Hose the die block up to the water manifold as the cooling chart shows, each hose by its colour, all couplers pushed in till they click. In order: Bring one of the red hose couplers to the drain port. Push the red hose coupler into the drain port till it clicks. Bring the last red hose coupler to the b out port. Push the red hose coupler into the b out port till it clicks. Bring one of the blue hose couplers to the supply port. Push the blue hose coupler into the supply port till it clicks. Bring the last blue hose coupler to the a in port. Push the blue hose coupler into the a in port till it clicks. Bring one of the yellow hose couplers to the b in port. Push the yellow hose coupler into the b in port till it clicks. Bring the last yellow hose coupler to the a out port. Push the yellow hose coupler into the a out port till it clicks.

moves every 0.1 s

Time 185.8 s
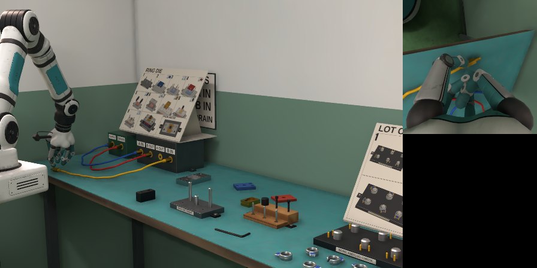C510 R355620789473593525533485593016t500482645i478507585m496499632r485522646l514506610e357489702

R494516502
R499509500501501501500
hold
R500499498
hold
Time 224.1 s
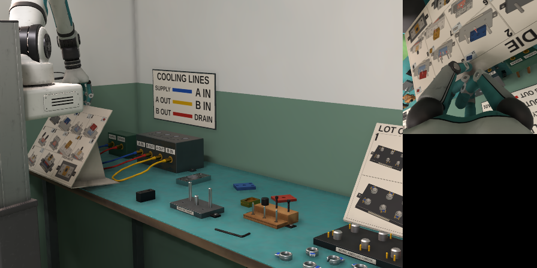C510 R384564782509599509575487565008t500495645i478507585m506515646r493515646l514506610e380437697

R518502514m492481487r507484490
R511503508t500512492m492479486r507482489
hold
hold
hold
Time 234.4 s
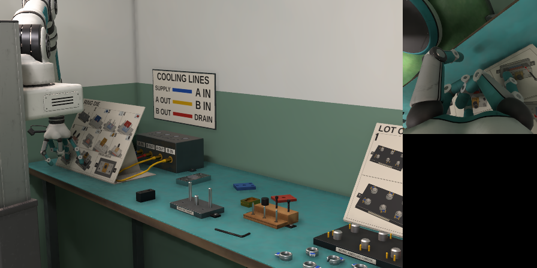C510 R360616783500600500575500567119t500467646i478507585m556563647r445565649l514506610e369473722

R502499500m497517496r506513496
R507499503m497517495r506513495
R512500505500500500500m497516495r502513494
R510500504
R505499501500500500500
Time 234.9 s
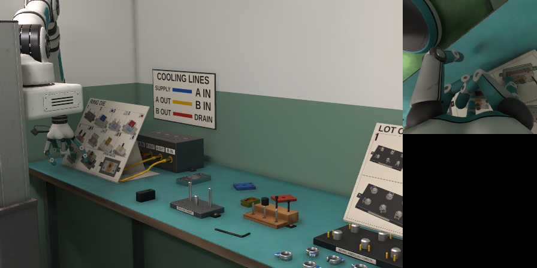C510 R363617785500600500574500567130t500467646i478507585m554579645r452578644l514506610e370474722

hold
R501499500
R500499499
R493496493
R485491487
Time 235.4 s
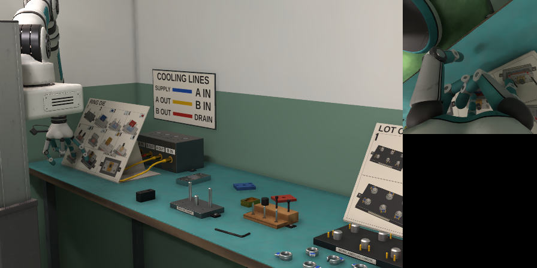C510 R361616783500600500574500567136t500467646i478507585m552585642r452583642l514506610e370473722

R479480482m500501499r495489505
R479469481r495489505
R486469486
R495483493
hold
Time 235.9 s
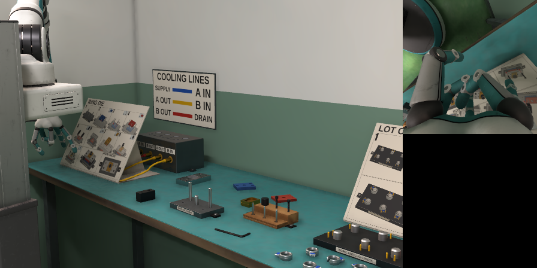C510 R354605777500600500574500567132t500467646i478507585m552584642r447573647l514506610e366461716

R500500500
hold
hold
R498486496
R495472493
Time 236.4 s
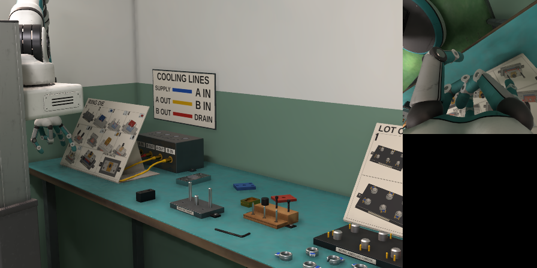C510 R353601777500600500574500567132t500467646i478507585m552584642r447573647l514506610e366460715

R493461492
R492460492
R493465493
R495474495
R498486497
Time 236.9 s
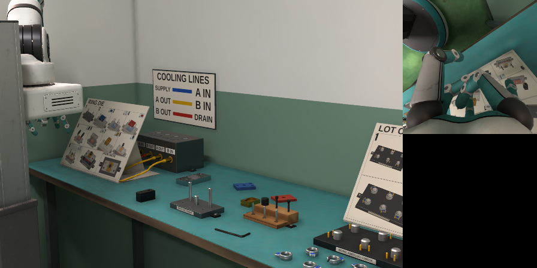C510 R350585774500600500574500567132t500467646i478507585m552584642r447573647l514506610e365447706

hold
hold
Rt500487500i503499513m502490503r501500499l501499505
Rt500486500i504499515m501488504r508489504l496498510
Ri504499515m494481507r511486505l491496513
Ri505498515m491484507r511485505l489497513
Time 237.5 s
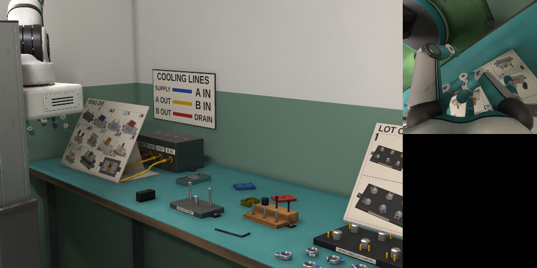C510 R350584774500600500574500567128t500454646i480507594m552573646r453565649l510503620e365447706

Ri506498514m489485505r508489502l488496512
Rt500499500i507498514m491488503l488496511
Rt500498501i508498514m494492501r503495500l487496511
Rt500498501i509497513m495493500r503495499l486496510
Ri509497513m496494500r503495499l486496508
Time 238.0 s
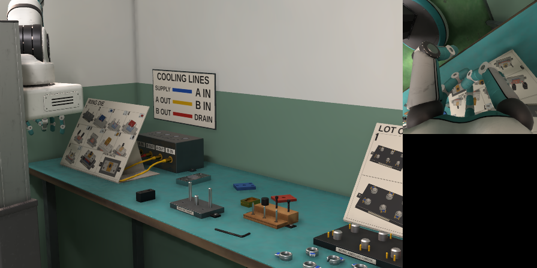C510 R350584774500600500574500567105t500452646i489504615m540555651r462553651l492497638e365447706

Ri510496512m496494499r503496499l487496505
Ri511496512m496495499r504495499l488496504
Ri512496512m497495499r504495499l488496504
Ri513496510m497495498r504495498l488496503
Ri514496510m497495498r503496498l488496502
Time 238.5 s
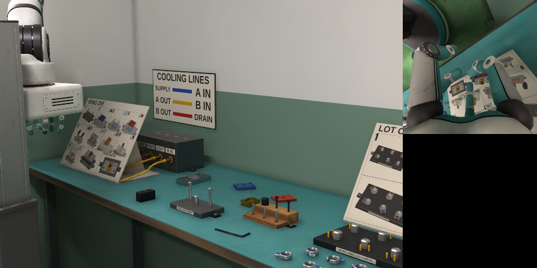C510 R350584774500600500574500567092t500451647i505498633m534547650r467545650l474492645e365447706

Ri514495509m497496498r503496498l488496501
Ri515495508m496495498r503496498l488496501
Ri515495506m497496498l488496501
Ri514496505l490497501
Ri513496503l494498500
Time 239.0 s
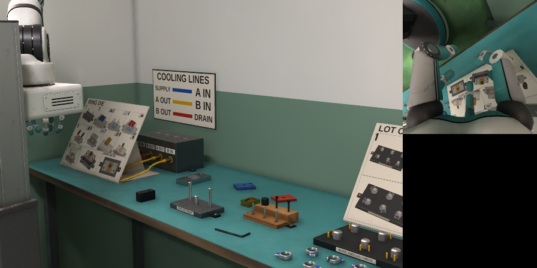C510 R350584774500600500574500567082t500451647i526491644m529540647r471540647l457486647e365447706

Ri513496502
Ri512496501
Ri512496501
Ri509497500
hold
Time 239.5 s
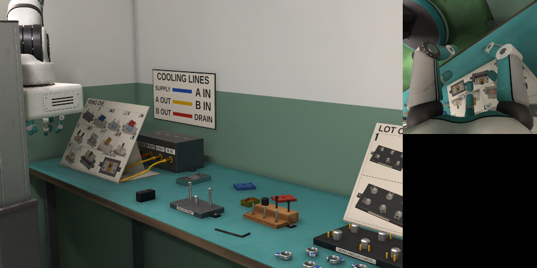C510 R350584774500600500574500567082t500451647i544486647m529540647r471540647l454485646e365447706

done
